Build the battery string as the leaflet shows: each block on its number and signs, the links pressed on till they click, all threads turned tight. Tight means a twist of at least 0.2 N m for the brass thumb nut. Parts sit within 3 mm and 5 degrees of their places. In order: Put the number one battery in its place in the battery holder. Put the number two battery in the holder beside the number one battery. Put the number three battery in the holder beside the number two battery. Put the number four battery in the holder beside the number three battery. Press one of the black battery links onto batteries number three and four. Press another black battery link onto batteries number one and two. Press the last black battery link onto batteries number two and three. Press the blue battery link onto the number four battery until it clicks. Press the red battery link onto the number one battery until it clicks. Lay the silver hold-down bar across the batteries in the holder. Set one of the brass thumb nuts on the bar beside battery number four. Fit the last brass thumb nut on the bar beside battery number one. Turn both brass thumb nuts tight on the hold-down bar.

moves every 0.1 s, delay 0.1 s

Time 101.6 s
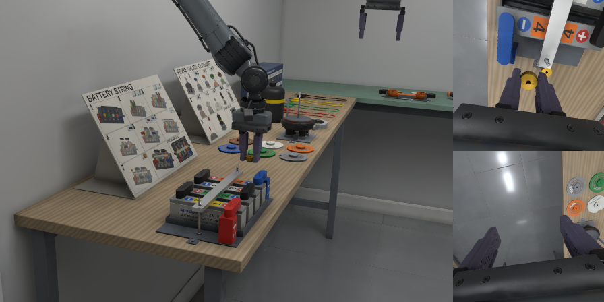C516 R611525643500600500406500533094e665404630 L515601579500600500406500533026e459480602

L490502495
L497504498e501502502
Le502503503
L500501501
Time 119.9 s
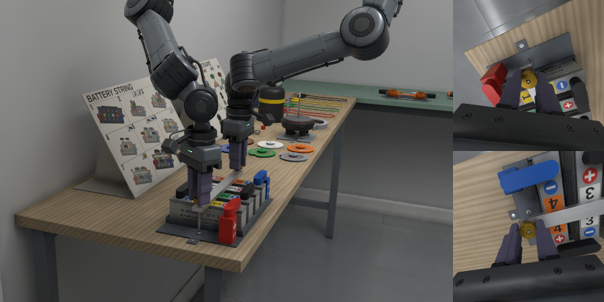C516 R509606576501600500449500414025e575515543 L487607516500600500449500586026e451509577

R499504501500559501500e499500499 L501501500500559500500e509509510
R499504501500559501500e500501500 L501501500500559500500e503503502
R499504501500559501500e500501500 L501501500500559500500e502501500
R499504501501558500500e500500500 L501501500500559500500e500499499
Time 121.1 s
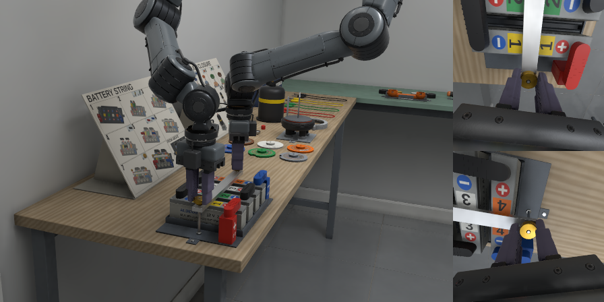C516 R509606576500600500506500600025e575515543 L488607516500600501585500447026e455512581

hold
hold
hold
R500500500
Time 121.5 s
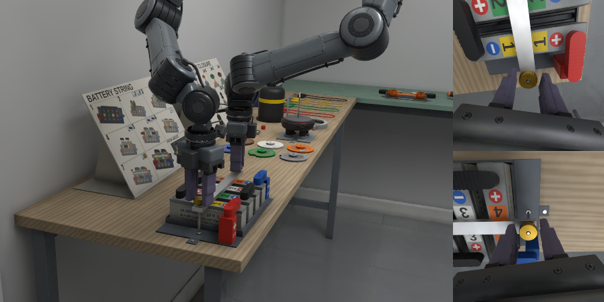C516 R509607576500600500517500599036e575515543 L488607516500600501579500439037e456513581

hold
hold
R500500500500475501500 L500501500500475500500
R500500500500450501500e521513520 L500501500499450500500
R500500500500443500500 L500500499499443500500
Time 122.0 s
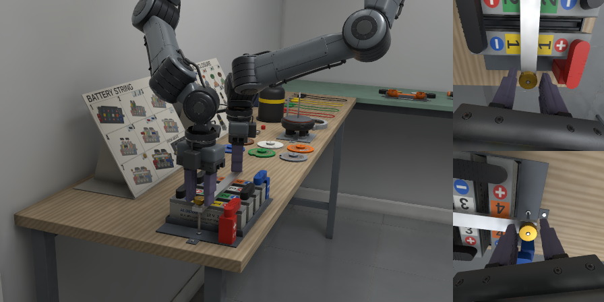C516 R509607576500600500490500600036e577516545 L488607516500600500593500462037e455511580

R500500501500442500500 L500500501500443500500
R500500499500442500500e521511525 L500500500501442500500
R500500499500443500500 L500500500500442500500
R500501500500443500500 L500500500500442500500
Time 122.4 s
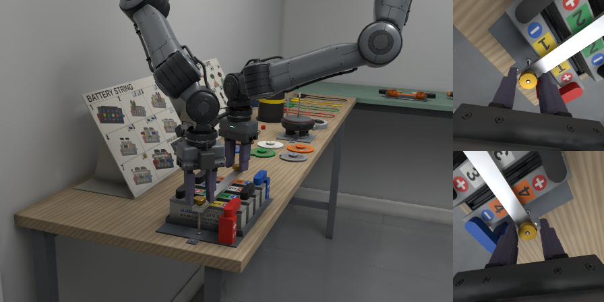C516 R509607576500600500416500554036e587522556 L488607516500600500588500548037e449504572

R499500501499442500500 L499500500500442500500
R500500500499443500500 L500500499500443500500e498487485
R500500500500443500500 L500500500500443500500
R500500500500443500500 L501500500500442500500
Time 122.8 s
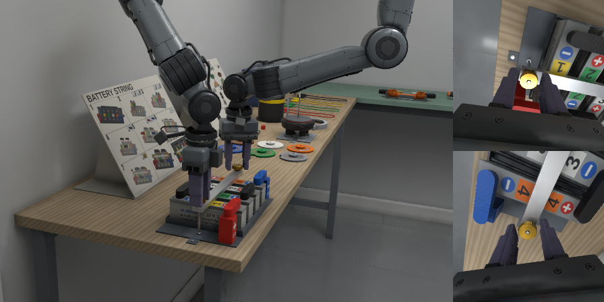C516 R509607576500600500405500468036e593524565 L487607516500600500517500599037e447498565

R500500500499443500500 L500500499500442500500
R500500500499442500500 L500500500500442500500e501486485
R500500500500442500500 L500500500500442500500
R499500500500443500500 L500500500500443500500
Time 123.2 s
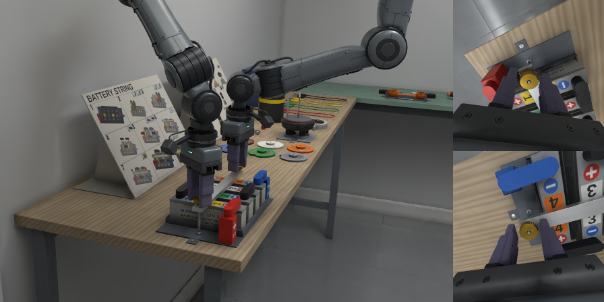C516 R509607576500600500466501406036e595525573 L488607516500600500433500575037e446491557

R499500499499443500500 L501499499500443500500
R500500499499443500500e490496521 L500500500500442500500
R500500500500443500500 L500500500500442500500e506487488
R500500501500443500500 L500500501500442500500e502495495
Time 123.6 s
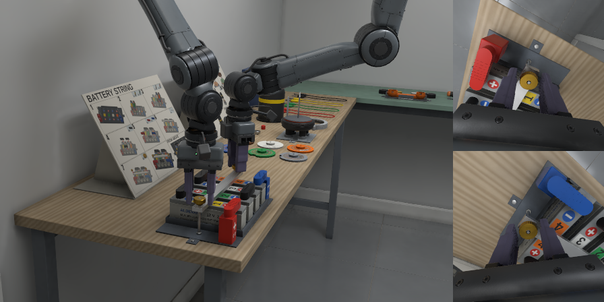C516 R509607576500600500552500415036e592524582 L488607516500600500400500494037e449483550

R500500500500443499500e492497510 L500500500500442500500e501498498
R500500500500443499500e499499499 L500500500500442500500e500500500
R501500498499443499500e500500499 L501500499500442500500e501500500
R500500500500442500500e499500501 L500501501500442500500e500501500
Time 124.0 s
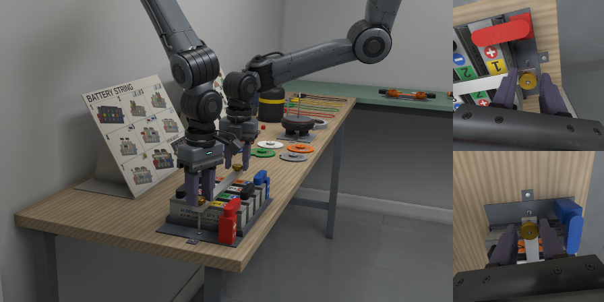C516 R509607576500600500599500487036e589522588 L488607516500600500442500419037e450481548

R499500500500446500476e500500500 L500500500500446500476e501499499
R500500499500467500500 L500500500500467500500
R500500500500489500500
hold
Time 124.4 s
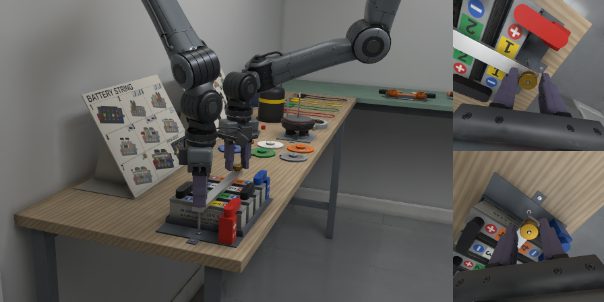C516 R509607576500600500588500548032e589522588 L488607516500600500501500400028e450481547

L500500500500500500500
hold
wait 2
R499500500500525501500 L500500500500525500500
R499500500500550501500 L500500500500550500500e492515514
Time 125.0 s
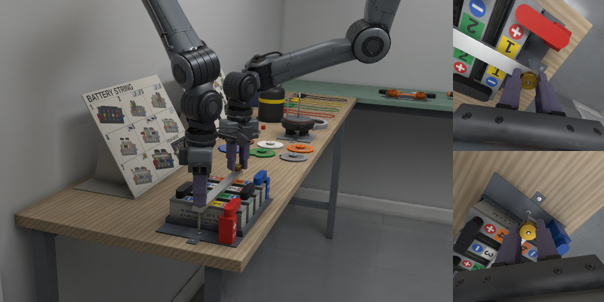C516 R509607576500600500588500548025e589522588 L488607516500600500501500400026e450481547

R499500500500557500500 L500500500500557500500
R499500500499558500500 L500500500500558500500
R499500499499559501500 L500500500500558500500e495518518
R499500499500559501500 L500500500500558499500
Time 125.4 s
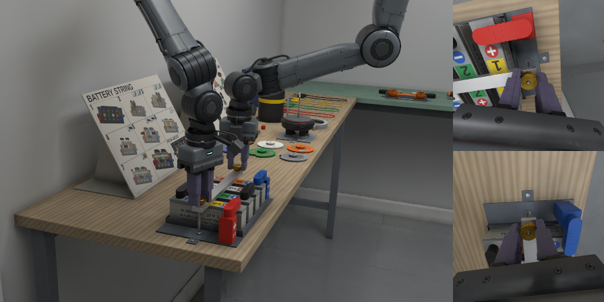C516 R509607576500600500595500469025e593524579 L488607516500600500427500431026e447487554

R498500500500559500500 L500500500500558499500
R498500500499559500500 L500500501500558500500e499516517
R498500500500559501500 L501500501500558500500
R498500500500558501500 L501500501500558500500
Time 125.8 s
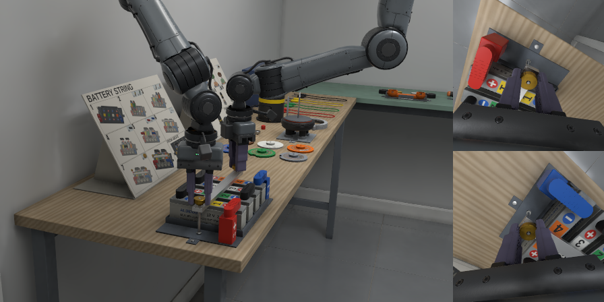C516 R509607576501600500534500406025e595525571 L487607516500600500401500514026e446495561

R498500500500558501500e492497476 L501500501500558500500e503517518
R498500501500558501500 L501500500500558499500
R498500501500559501500 L501500500500558499500
R498500501500559501500 L501500500500558500500e507516517
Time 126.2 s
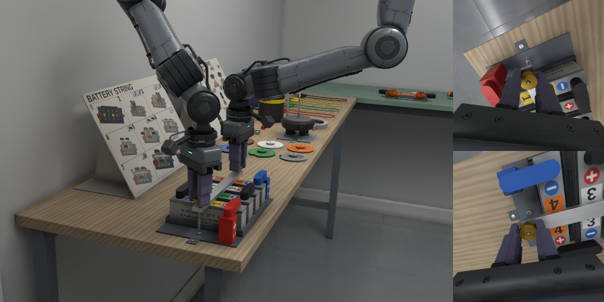C516 R509607576501600500449500414025e591524562 L487607516500600500449500586026e448502569

R498500501500559501500 L501500500499558500500
R498500502500559501500 L502500500499558500500
R499500502500559501500 L502500500500558500500e512515518
R499500502500558501500 L502500499500557499500
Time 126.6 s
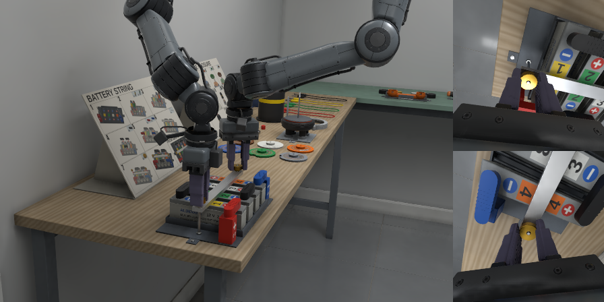C516 R509607576500600500401500487025e583520551 L487607516499600500536500593026e451508576

R499500502500558500500e481487480 L501500499499558499500e509510513
R500500501500559500500e490493490 L501500499499558500500e504504505
R500500501501559500500e497497497 L501500499500558500500e500499499
R500500501501558500500e499499500 L501500499500558500500e499498498
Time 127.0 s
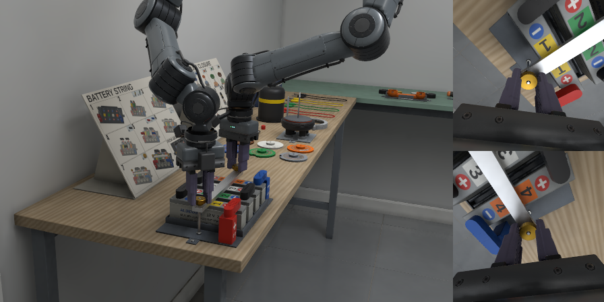C516 R509607576500600499428500570025e575515543 L487607516500600500595500531026e455513581

R500500501500558500500e500500500 L500500499500558500500e499499499
R500500501500554500511e501501501 L500500499500554500511e500500500
R500500501500533500500 L500500499499534500500
R500500501500511500500e501501501
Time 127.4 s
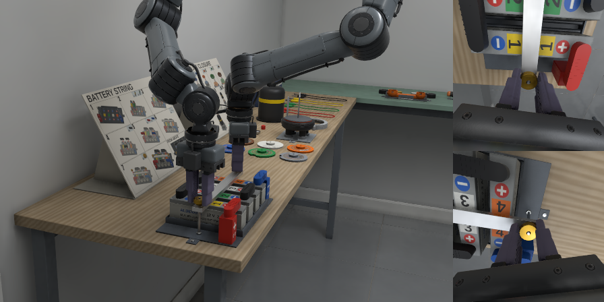C516 R509607576500600500507500600025e575515543 L488607516500600501585500447026e456512581

L500500499500501500500
R501500499
L500500500
hold
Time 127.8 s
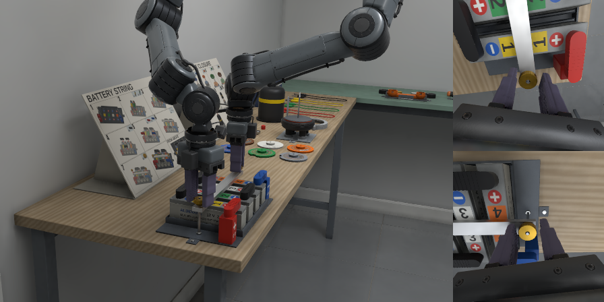C516 R509607576500600500517500599036e575515543 L488607516500600500579500439037e456513581

hold
hold
R499500500500475500500 L500500500500475500500
R499500501501451500500e519513521 L500500500500450500500
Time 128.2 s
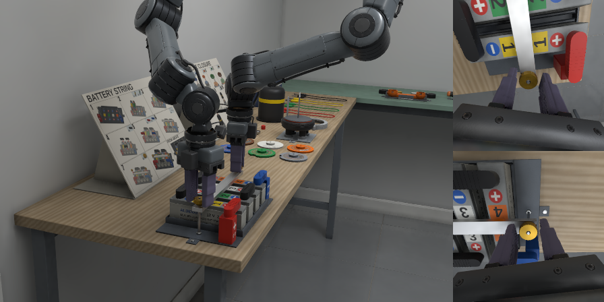C516 R509607576500600500511500599036e576515543 L488608516500600500582500443037e456513581

R500500500501443500500 L500500499500443500500
R501500500500442500500 L500500500500443500500
R500500500499442500500 L499500500500442500500
R500500500499443500500e518508525 L500500500500442500500
